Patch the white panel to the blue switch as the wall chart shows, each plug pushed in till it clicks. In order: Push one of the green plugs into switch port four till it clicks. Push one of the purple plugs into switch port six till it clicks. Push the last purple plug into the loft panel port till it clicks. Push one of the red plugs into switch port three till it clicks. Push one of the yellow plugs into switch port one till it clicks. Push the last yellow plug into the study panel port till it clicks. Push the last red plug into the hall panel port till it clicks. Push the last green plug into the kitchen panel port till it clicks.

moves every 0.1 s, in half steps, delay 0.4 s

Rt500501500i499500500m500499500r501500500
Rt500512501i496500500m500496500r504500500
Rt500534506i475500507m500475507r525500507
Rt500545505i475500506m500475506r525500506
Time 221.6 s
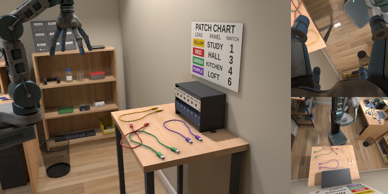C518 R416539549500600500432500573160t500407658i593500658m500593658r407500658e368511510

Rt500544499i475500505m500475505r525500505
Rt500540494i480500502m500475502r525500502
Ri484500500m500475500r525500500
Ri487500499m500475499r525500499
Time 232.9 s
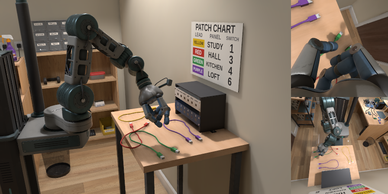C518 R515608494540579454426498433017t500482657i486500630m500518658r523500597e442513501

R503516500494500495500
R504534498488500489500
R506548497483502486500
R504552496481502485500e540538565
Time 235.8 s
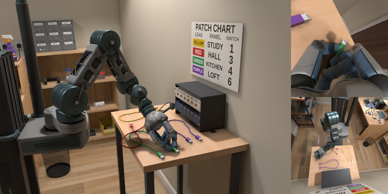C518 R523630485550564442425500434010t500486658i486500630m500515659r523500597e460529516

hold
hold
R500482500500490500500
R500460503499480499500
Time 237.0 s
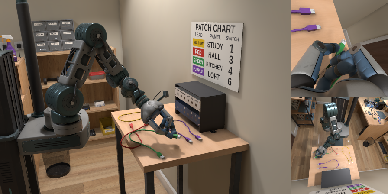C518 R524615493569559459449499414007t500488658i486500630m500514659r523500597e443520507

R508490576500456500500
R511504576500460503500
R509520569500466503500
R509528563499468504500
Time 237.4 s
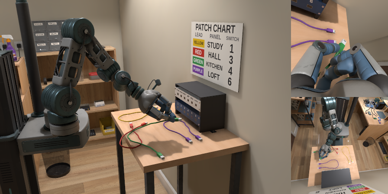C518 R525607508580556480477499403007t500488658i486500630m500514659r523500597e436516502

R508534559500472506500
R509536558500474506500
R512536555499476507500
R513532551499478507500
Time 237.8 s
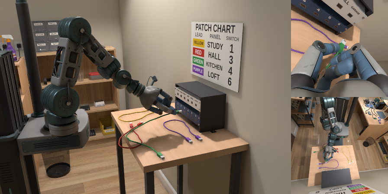C518 R528607524582557503505498400007t500488658i486500630m500514659r523500597e436516500

R521524539499484507500
R528516529497492509500
R532510519497496509500
R527506512497498509500
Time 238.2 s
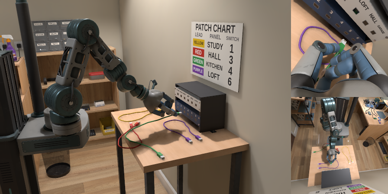C518 R530614537578560518525497403007t500488658i486500630m500514659r523500597e443518504

R517502505499500504500
hold
hold
hold
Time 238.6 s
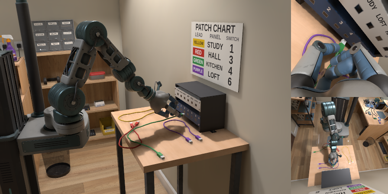C518 R535618544573565523532497405007t500488658i486500630m500514659r523500597e450520506

hold
R501502501499502499500
R503502503496504496500
R504500507494506495500
R503500506494506495500
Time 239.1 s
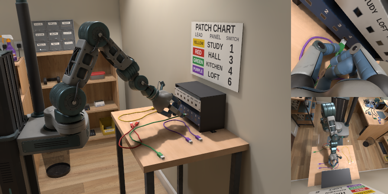C518 R537619544571566522532497405007t500488658i486500630m500514659r523500597e451520506

R502500504
hold
hold
hold
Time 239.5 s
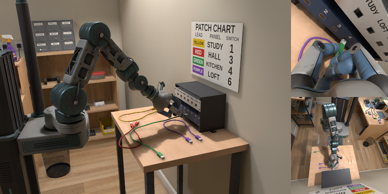C518 R538619545573565519530494405007t500488658i486500630m500514659r523500597e452521509

R503500500
R506500500499502499500
R507500501
R507500504
R510498504
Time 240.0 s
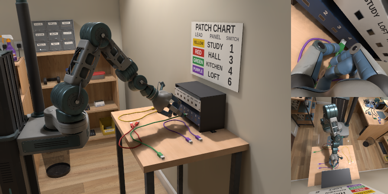C518 R538619545574565517528493404007t500488658i486500630m500514659r523500597e452521511

R511500505
R514500505t500500499m500496497
R517500505m500494496
Rt500501500m500491494
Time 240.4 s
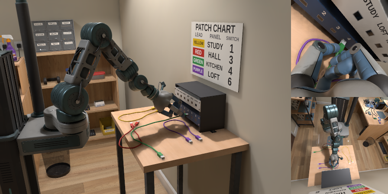C518 R539619545575565516527492404007t500488658i486500630m500515659r523500597e453521511

Rm500496497
Rm500501501
R500500500m500503503
Rm500503503
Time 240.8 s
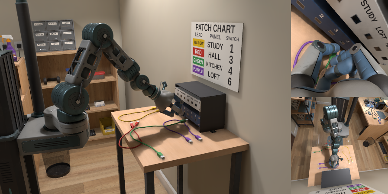C518 R542619546575564516527492404002t500488657i486500630m500509656r523500597e454522512

Rt500493500m500508501
hold
Rm500506500
hold
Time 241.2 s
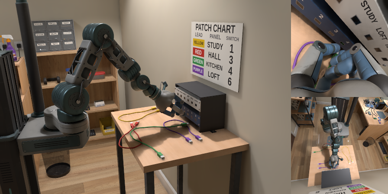C518 R541619546575564516527492404003t500489657i486500630m500511657r523500597e454522512

hold
hold
hold
hold
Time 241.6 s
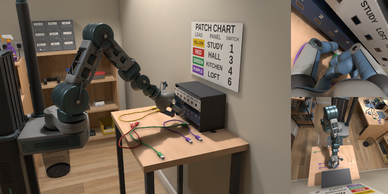C518 R541619546575564516527492404016t500482657i486500630m500517657r523500597e454522512

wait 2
R483500492503504500500
R463502484506510503500
R451502479507514501500
R450504478507516501500
R454506479507516501500
R463504481507514501500
R478502491
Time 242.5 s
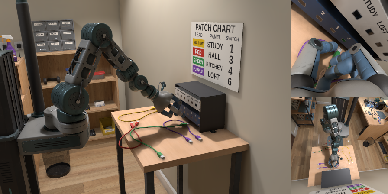C518 R538619544575564515524494403017t500482658i486500630m500518657r523500597e452521511

hold
R500502500
hold
hold
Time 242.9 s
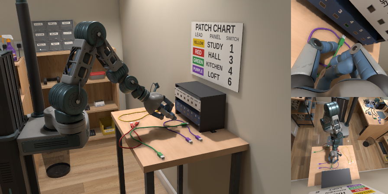C518 R528620540576564510514500401017t500482658i486500630m500518657r523500597e447520511

R505500494500492500500
R509500487499484501500
R511498483499482501500
R509498487500484500500
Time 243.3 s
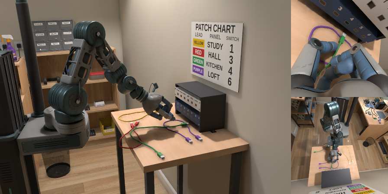C518 R527620540576564510513500401017t500482658i486500630m500518657r523500597e446520512

R507498493
hold
hold
hold
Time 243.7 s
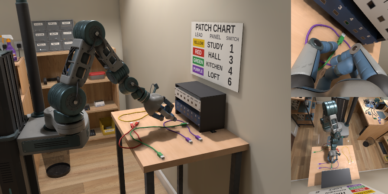C518 R529620538575565516521499402017t500482658i486500630m500518657r523500597e447519507

R517512505
R533524509
R543530513501498501500
R539530511503498500500
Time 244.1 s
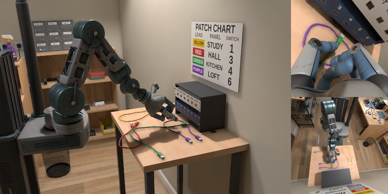C518 R530620537574564519525499403017t500482658i486500630m500518657r523500597e447519505

R527528506
R514524505
hold
R500504500
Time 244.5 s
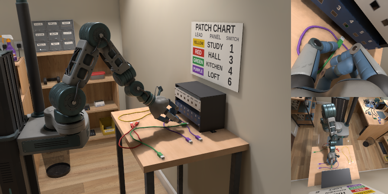C518 R535624538574565519525500403017t500482658i486500630m500518657r523500597e453522508

hold
hold
hold
R500502500
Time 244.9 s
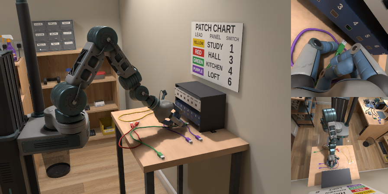C518 R539629539574564520526501403017t500482658i486500630m500518657r523500597e458525510

R500506500
hold
hold
hold
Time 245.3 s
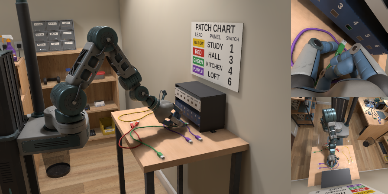C518 R539629539574564520526501403017t500482658i486500630m500518657r523500597e459525510

Rt500506500m500494500
hold
Rt500505500
Rt500505499m500494499
Rt500507498m500491498
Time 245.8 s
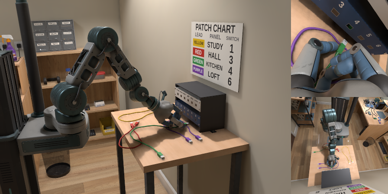C518 R539630539574564520526501403017t500482658i486500630m500518657r523500597e459525511

Rt500509497m500489496
Rt500510496m500486494
Rt500511494m500484492
Rt500512493m500482490
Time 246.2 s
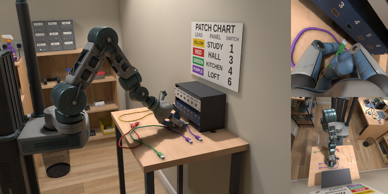C518 R539629539574564520526501403010t500486658i486500630m500515659r523500597e459525511

hold
hold
R500482500
R496460502499500501500
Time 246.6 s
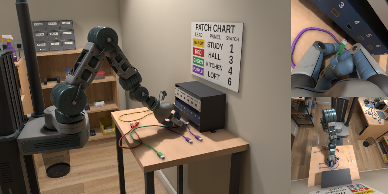C518 R539629539574564520526501403008t500488659i486500630m500514660r523500597e459525511

R479448508492500506500
R467452515485500510500
R475466521484500515500
R495482523485500516500
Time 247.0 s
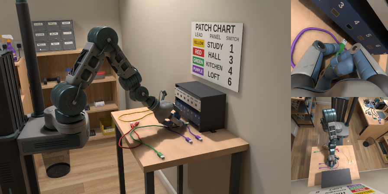C518 R539628539574564520526501403008t500488658i486500630m500514659r523500597e458525510

R515494519489500515500
R525502515495500511500
R519502506
hold
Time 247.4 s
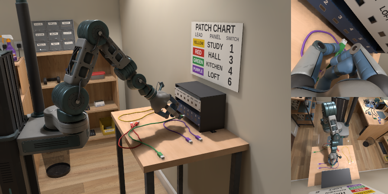C518 R534619542569571515526494404008t500488658i486500630m500514659r523500597e450518508

hold
R499500501
hold
R501500501500500497500
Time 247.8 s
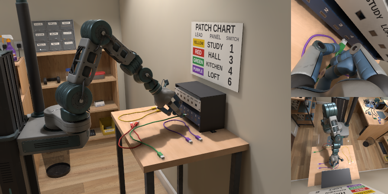C518 R537619545563577511527492404008t500488658i486500630m500514659r523500597e453519510

R506500503503500494500
R507500504503500494500
R506500503
R506500503
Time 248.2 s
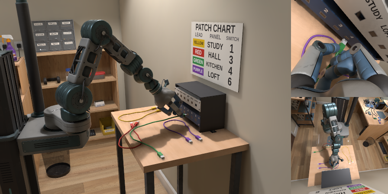C518 R537619545564576511527492404008t500488658i486500630m500514659r523500597e453519510

hold
R504500501
R504498501
hold
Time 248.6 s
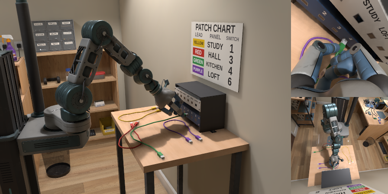C518 R539619545566574512526492404008t500488658i486500630m500514659r523500597e454519511

R504500501
hold
hold
R499500501501502499500t500501499m500495496
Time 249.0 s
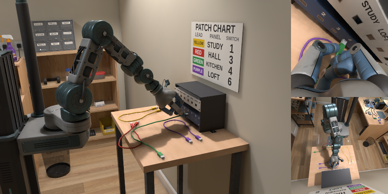C518 R539619545566574512526492404007t500488658i486500630m500514659r523500597e454519511

R494500500m500493495
Rm500491494
Rt500505497m500488492
R501500499t500508497m500486493
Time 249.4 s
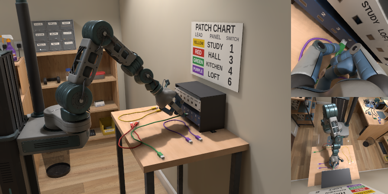C518 R539619545566574512526492404008t500488658i486500630m500515659r523500597e454519511

R503500500t500510495m500485493
R503500500
R504500501
R504500501501500499500t500503499m500498500
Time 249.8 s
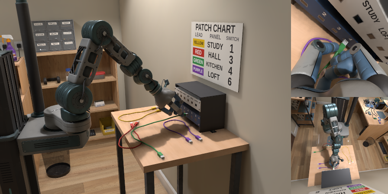C518 R539619546566574512526493404008t500485658i486500630m500513657r523500597e454519511

R504500501t500505498m500497499
R504500501t500507498m500495499
R504500501t500509497m500492497
Rt500510496m500488496
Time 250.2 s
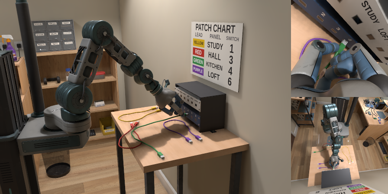C518 R539619546566574512526493404008t500486658i486500630m500513658r523500597e454519511

Rm500484493
hold
hold
hold
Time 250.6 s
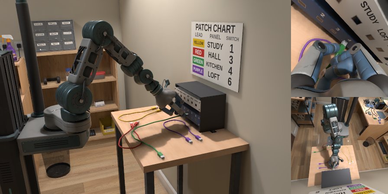C518 R540619546567574512526493404008t500489658i486500630m500516660r523500597e455520511

hold
hold
hold
hold
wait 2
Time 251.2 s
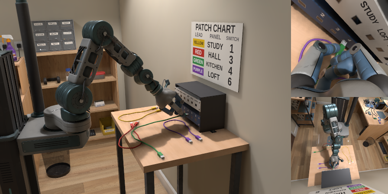C518 R540619546567574512525493404008t500489658i486500630m500516660r523500597e455520511

R499500501499496499500e494504495
R494500503499494499500
R496500502499496499500
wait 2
R501500501
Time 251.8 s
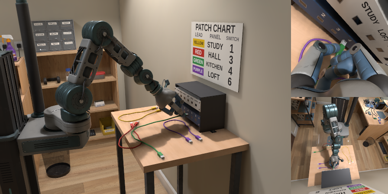C518 R539619546567573513527492404008t500489658i486500630m500516660r523500597e454520511

R503500503
R504500501
R504500501
R506498503
R506500503
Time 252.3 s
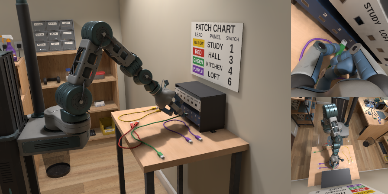C518 R539619546567573513528492404008t500489658i486500630m500516660r523500597e454520510

hold
hold
hold
hold
